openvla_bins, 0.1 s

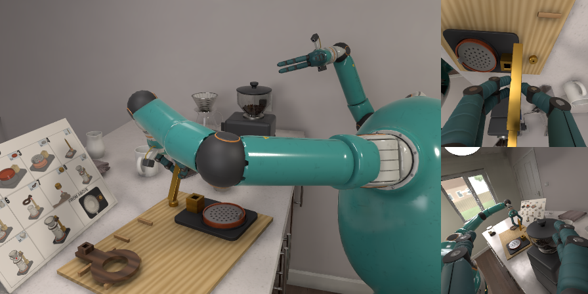R 257 -278 1264, -77 29 -57, -59 2 81, 126, tips 0 -75 146, 12 74 147, -12 74 147. L -114 62 1027, 26 66 71, -86 -17 48, 12, tips 0 17 145, 12 -12 146, -12 -12 147. Base. Camera 579, -1 -94 -35

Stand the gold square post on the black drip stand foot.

128 128 128 128 128 128 255 128 128 128 128 128 128 128 128 128 136 128 132 147 131 118 0 128 128 128 128 128 128 128 128 128 128 128 128
